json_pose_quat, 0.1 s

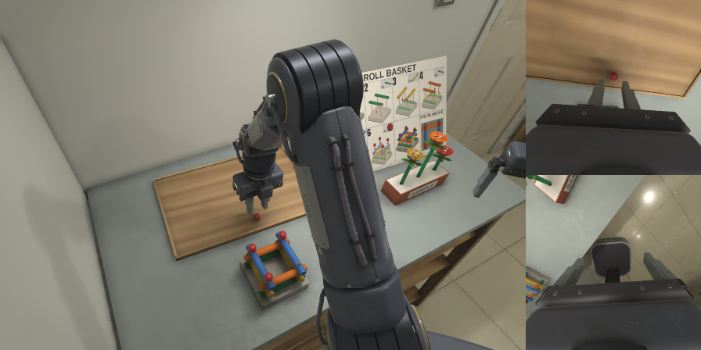R 442 -58 1049, 0 0 -100, 0 -100 0, 110. L 385 461 885, -1 0 -100, 69 -72 0, 31. Base. Camera -128 320 1557, 67 17 -72, 28 -96 4
{"right": {"position": [0.442, -0.058, 1.049], "rotation": [0.001, 1.000, 0.000, -0.001], "gripper": 0.110}, "left": {"position": [0.385, 0.461, 0.885], "rotation": [0.000, 0.928, 0.373, -0.004], "gripper": 0.031}, "base": [0.000, 0.000, 0.000]}

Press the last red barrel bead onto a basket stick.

{"right": {"position": [0.441, -0.058, 1.049]}, "left": {"position": [0.386, 0.462, 0.878], "rotation": [-0.001, 0.928, 0.373, 0.000]}}
